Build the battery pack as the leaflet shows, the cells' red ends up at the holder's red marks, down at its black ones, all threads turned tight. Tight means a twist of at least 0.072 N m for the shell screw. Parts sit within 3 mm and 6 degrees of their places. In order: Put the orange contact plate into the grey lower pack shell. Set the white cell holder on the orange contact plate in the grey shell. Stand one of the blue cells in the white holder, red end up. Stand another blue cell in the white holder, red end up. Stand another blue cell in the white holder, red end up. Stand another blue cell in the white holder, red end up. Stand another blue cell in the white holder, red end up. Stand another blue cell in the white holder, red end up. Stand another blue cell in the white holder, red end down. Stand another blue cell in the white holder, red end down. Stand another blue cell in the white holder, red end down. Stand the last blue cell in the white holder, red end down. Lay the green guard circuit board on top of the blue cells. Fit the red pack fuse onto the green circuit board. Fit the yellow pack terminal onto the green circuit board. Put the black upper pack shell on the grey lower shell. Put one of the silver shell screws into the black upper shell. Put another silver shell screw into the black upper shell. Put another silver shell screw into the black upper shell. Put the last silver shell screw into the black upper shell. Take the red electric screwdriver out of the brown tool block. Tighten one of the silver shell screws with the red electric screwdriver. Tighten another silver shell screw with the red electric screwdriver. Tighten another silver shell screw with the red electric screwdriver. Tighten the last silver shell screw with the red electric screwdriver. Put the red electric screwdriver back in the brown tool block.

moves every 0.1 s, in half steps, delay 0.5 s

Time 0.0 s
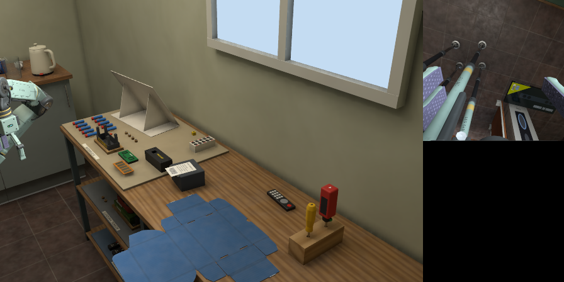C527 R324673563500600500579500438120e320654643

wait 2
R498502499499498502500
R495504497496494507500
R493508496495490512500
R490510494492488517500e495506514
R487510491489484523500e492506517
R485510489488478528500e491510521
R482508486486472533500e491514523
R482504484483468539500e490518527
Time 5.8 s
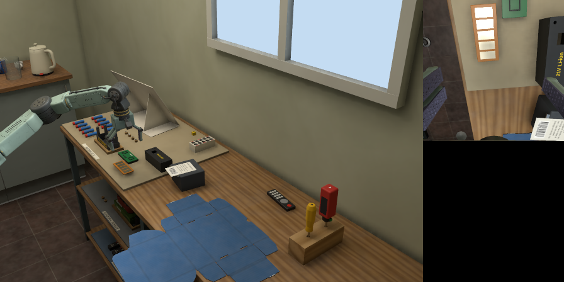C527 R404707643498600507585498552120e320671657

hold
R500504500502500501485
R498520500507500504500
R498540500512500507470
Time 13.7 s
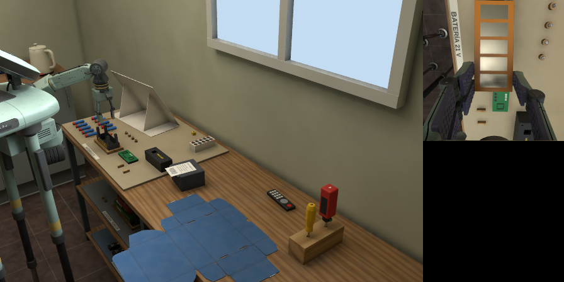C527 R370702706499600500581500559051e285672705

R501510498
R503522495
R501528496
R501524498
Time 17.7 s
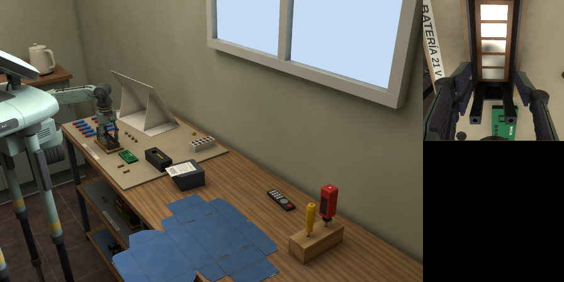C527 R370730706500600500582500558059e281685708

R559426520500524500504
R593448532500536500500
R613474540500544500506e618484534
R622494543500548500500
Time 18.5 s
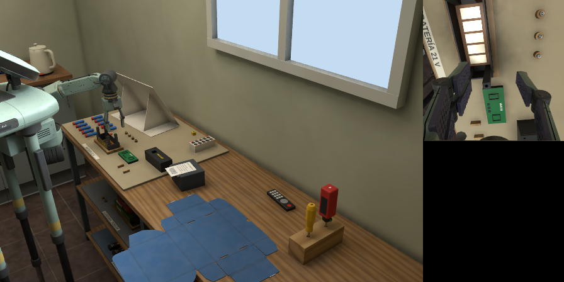C527 R381714711500600500589500545063e294679712

R634504501501554498500e628500482
R629502480501554498500e625500473
R627502464501556498500e623500463
R622502451503552497500
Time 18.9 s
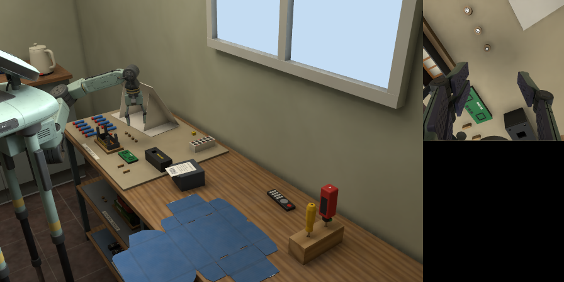C527 R406713720499600499599501511065e320679718

R617502440503550497500
R617504433501550498500
R615510434502550500500
R608526438502548500500e601506417
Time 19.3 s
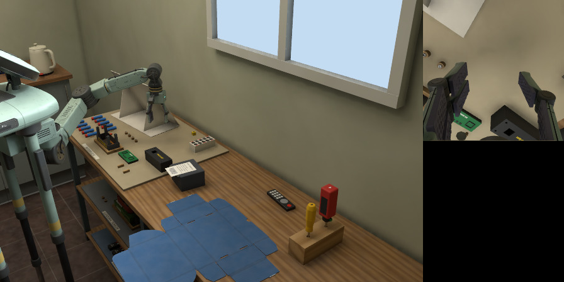C527 R433713720499600499596501473068e348680715

R594542445501542498500
R563552465501528498500
R533554483
R510536498501504498500
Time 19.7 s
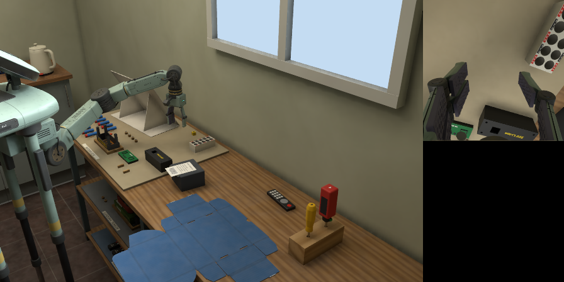C527 R458713709500600499580500440069e372681704

hold
hold
R500500500
R500504500
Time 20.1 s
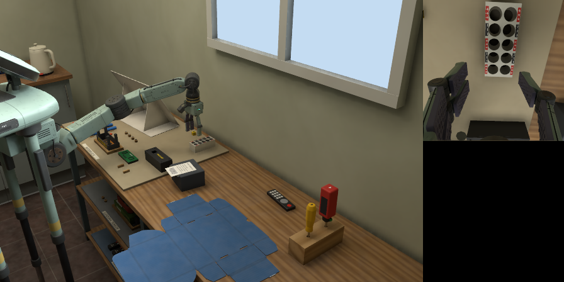C527 R477721698499600500559500420068e390684689

R500518498
R500532494
R500538494500502500500
R500530498
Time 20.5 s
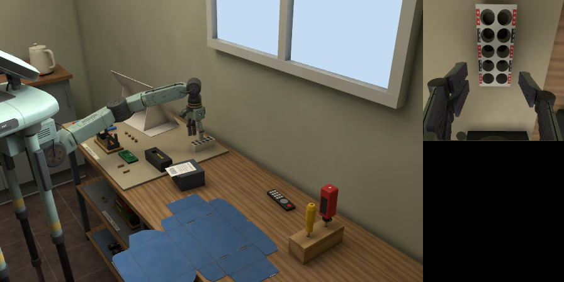C527 R478725698500600500558500418069e390686690

R500516500
R500506500
hold
R500500500500500500477
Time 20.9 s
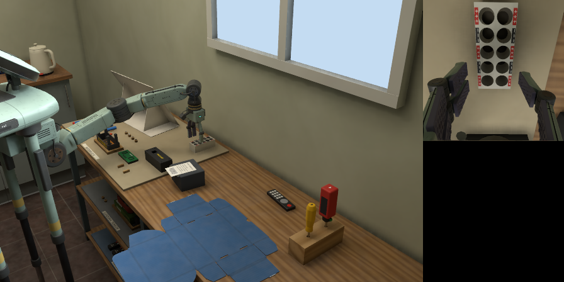C527 R478728697500600500558500418068e390688691

hold
hold
hold
hold
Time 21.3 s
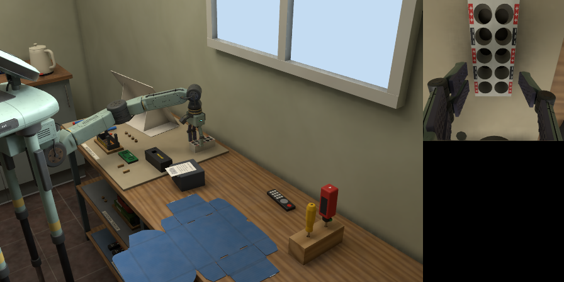C527 R478732697500600500557500418069e389690693

hold
hold
hold
R500500500500500500490
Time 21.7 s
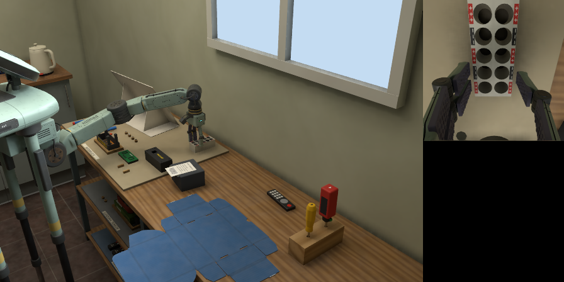C527 R478732697500600500557500418058e389690693

hold
hold
hold
hold
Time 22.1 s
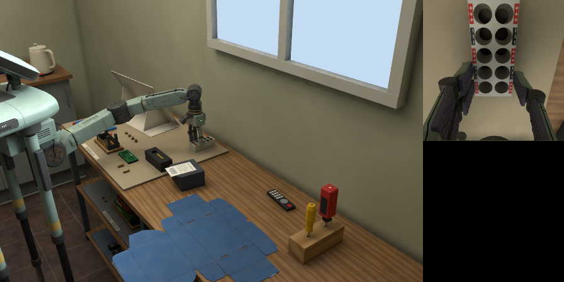C527 R478732697500600500557500418052e389690693

R496474501
R486448503500504500500e494470500
R453440510500518500500e460464531
R416448517500534500500e423474565
R387462526498544500500e397486582
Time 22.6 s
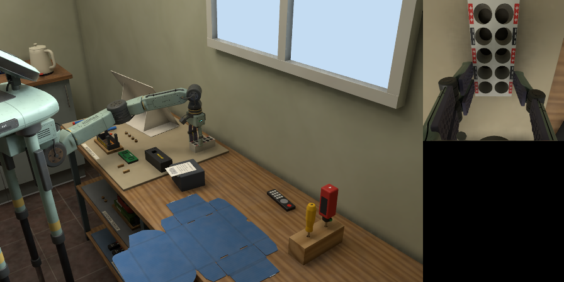C527 R478732697500600500557500418052e389690693

R379470526499546502500e389488573
R374476525499546502500e379472561
R374476525499548502500e379476551
R375478527499548502500e383488542
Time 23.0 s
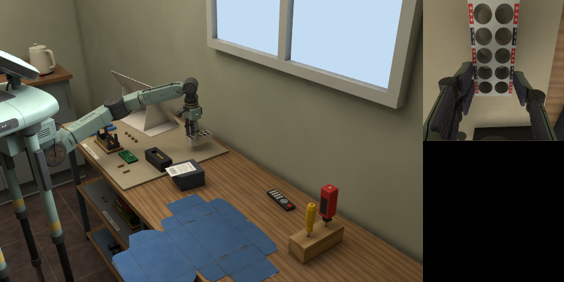C527 R472723698500600501550501413052e386685695

R373480528499550502500e378486533
R374480525499548502500e377480521
R374478525499548502500e380492516
R374478525499548502500e380496508
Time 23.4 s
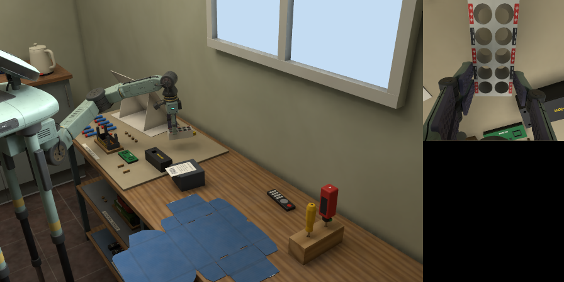C527 R447717703501600501520501402052e363681710

R377478527499548502500e379488495
R374478525500548502500e380494489
R374478525500548500500e377490477
R373480528498550500500e376488467
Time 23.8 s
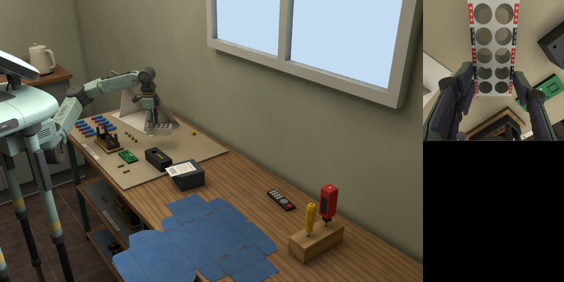C527 R421713708501600500485501401052e337678717

R375478527499550502500e382486458
R378484524500548502500e389490452
R386492523500544502500e399496451
R416508517500532500500e426500459
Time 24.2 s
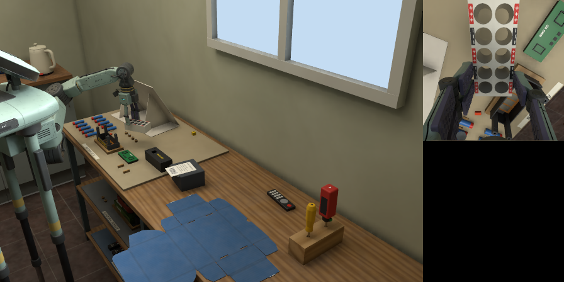C527 R395708713501600501453501412052e312676716

R451520510498518500500e453496469
R479518505499508502500e479490481
hold
hold
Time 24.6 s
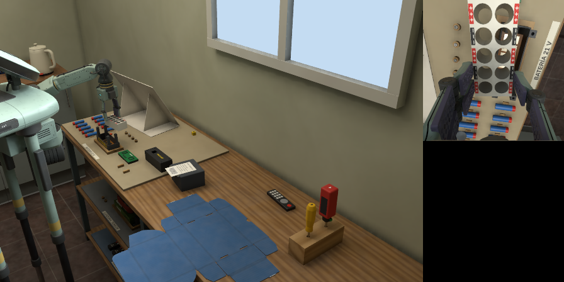C527 R370705718501600500426501433052e288674708

hold
R500506500
R500510500
R500514500
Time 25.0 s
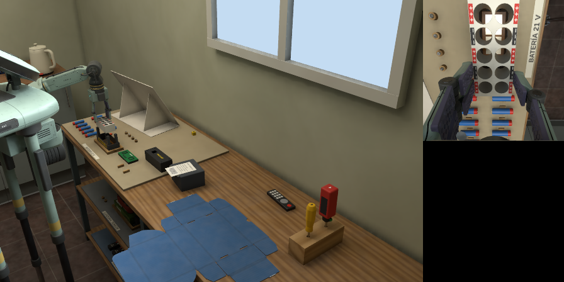C527 R360708720500600499418500443052e276674701

R500514500
R500514500
R500512502502500500500
hold
R500502500
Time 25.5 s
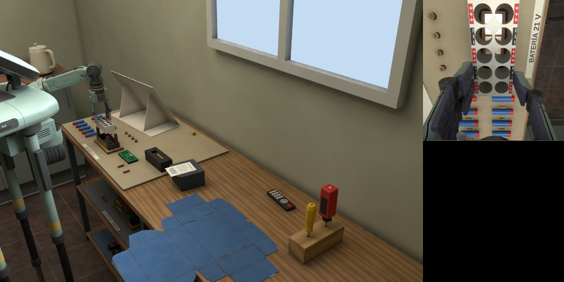C527 R360709720500600500418500443052e276674701

hold
hold
R500520500
R500538500
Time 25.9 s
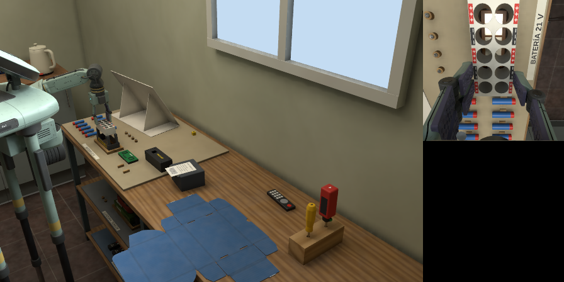C527 R360712720500600500418500443052e276676701

R500546500e490520502
R500540500e492514500
R500532500e494510500
R500520500
R500510500
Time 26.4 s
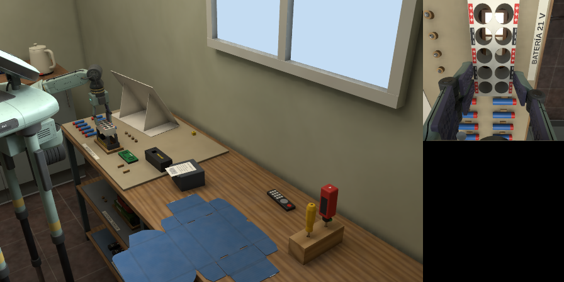C527 R360713720500600500418500443052e275677701

hold
hold
R500496500
R500488498
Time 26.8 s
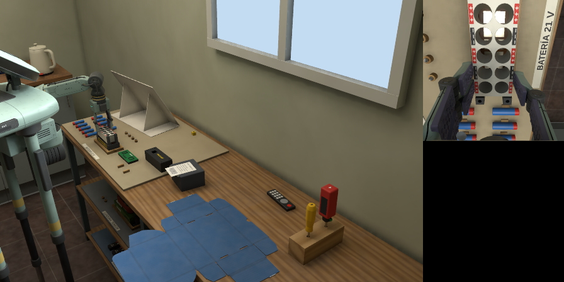C527 R360722720500600500418500443052e274680702

R500492500
R500502500500502500500
R500510500
R500510500
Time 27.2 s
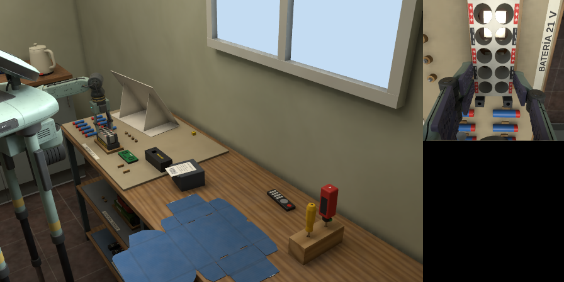C527 R360723720501600501418501443052e273681702

hold
hold
hold
R500518500
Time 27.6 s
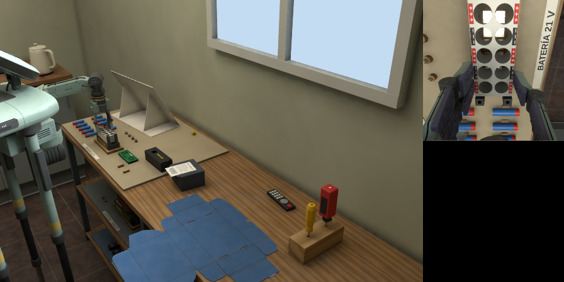C527 R360722720500600500418500443052e274680702

R500536500
R500538500
R500526500e496506499
R500512500
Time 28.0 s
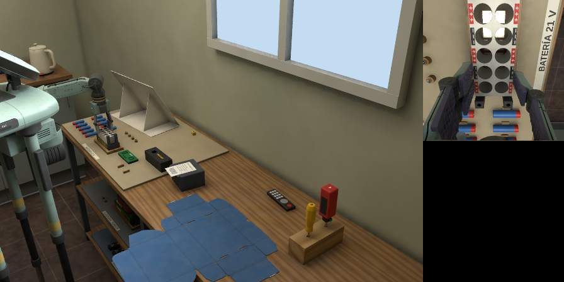C527 R360723720500600500418500443052e274681702

hold
hold
R500500500
R500500500500500500510
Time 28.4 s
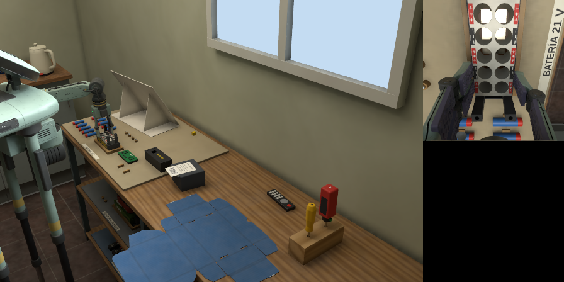C527 R360729720500600500418500443052e273684703

R500500500500500500506
hold
hold
hold
hold
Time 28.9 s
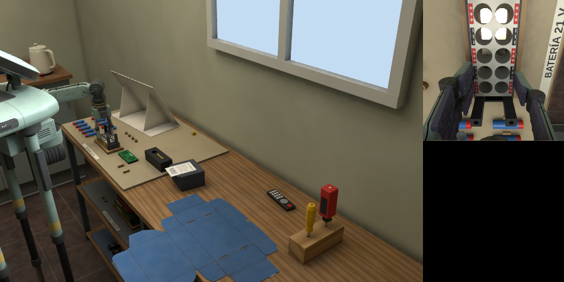C527 R360730720500600500418500443052e273684703

R500474500
R506448500500496500495
R537440501500474500500
R575450504500450500488e571436519
R607470506500432500500e595434526
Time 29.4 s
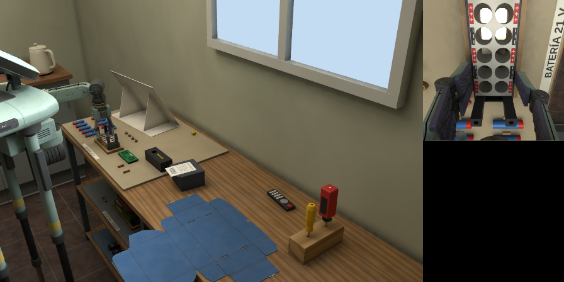C527 R360730720500600500418500443058e273684703

R619486507500422500491e611468538
R625496506500418498500e617486539
R626500508500418498490e619502538
R619502505501422498500e616500526
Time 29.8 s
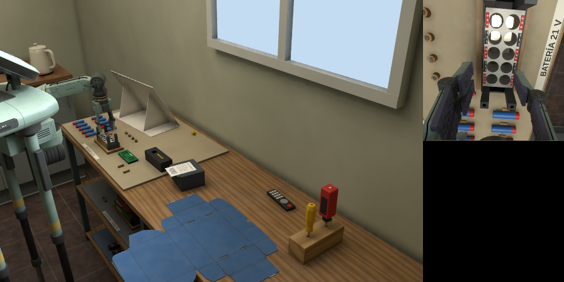C527 R365721720500600500425500434052e276680703

R606502504502430500494
R584502506501444498500e581502509
R559500504501460498500e556518511
R532502502500478498500
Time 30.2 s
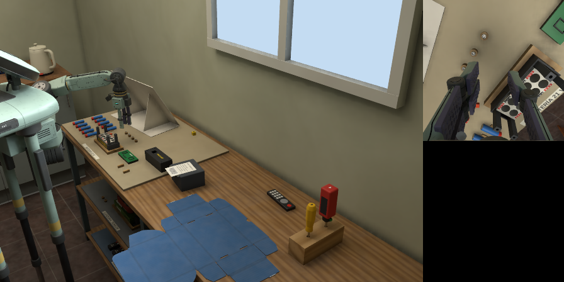C527 R390718722500600500472500404038e298671711

R511502501
hold
R498502500502500500500
R500500500
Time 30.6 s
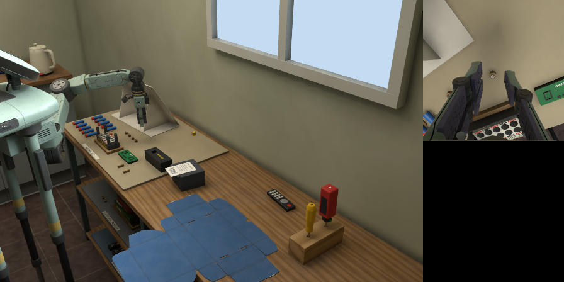C527 R410717723500600500517500401030e320670714

hold
hold
hold
B499501500
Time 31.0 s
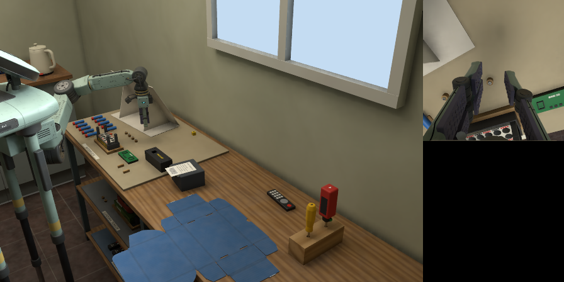C527 R412718724500600500523500403030e324673716

B499504500
B499508500
B498512500
B497515500
B496519500
B496523500
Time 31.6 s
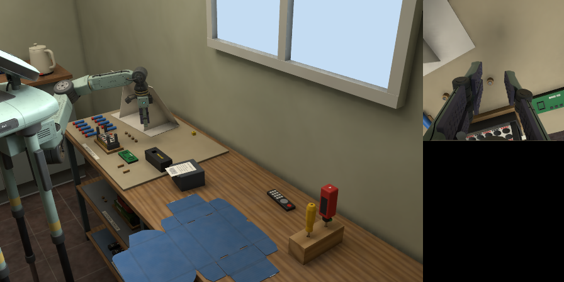C527 R412718724500600501523501403030e324672715

B495528500
B495531500
B494533500
B494536500
